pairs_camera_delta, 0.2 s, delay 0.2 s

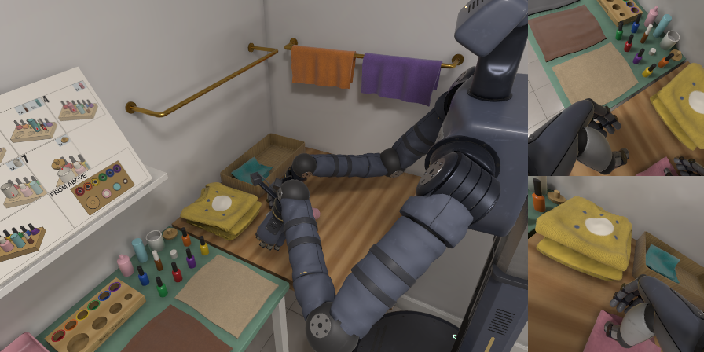R 51 116 1262, 7 88 46, -71 -28 65, 24, tips 15 28 124, 21 67 126, 4 66 125, -13 67 122, -27 69 109. L 20 147 1051, 12 13 98, 57 -82 4, 32, tips 15 -23 124, 21 -70 125, 4 -70 125, -13 -70 122, -28 -73 109. Base. Camera 858, -8 -81 -58

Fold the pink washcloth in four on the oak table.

R: position x=+0 y=+5 z=+3 grip=+1 thumb thumb_x=+0 thumb_y=+0 thumb_z=+0 index index_x=+0 index_y=+0 index_z=-1 middle middle_x=+0 middle_y=+0 middle_z=+0 ring ring_x=+0 ring_y=+0 ring_z=+0 little little_x=+0 little_y=+0 little_z=+0 | L: position x=+0 y=+0 z=+0 thumb thumb_x=+0 thumb_y=+0 thumb_z=+0 index index_x=+0 index_y=+0 index_z=+0 middle middle_x=+0 middle_y=+0 middle_z=+0 little little_x=+0 little_y=+0 little_z=+0 | base forward=+0 left=+0 turn_left=+0.0
